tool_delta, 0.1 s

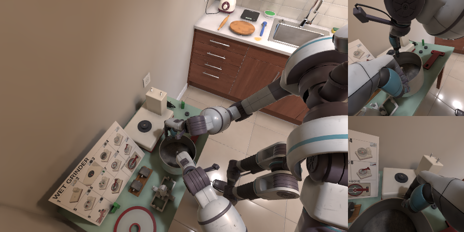R 6 882 494, -22 97 -14, -55 -1 83, 0, tips 22 50 153, 25 66 154, 9 54 80. L 113 888 332, 21 97 14, 57 0 -82, 0, tips 21 -48 153, 25 -63 155, 9 -54 80. Base. Camera 1030, 4 81 59, 100 -4 0

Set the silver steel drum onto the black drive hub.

R511511463500500500500t504532484i506471484m500501499 L507490463500500500501t504468485i507535482m500498499 B500500500
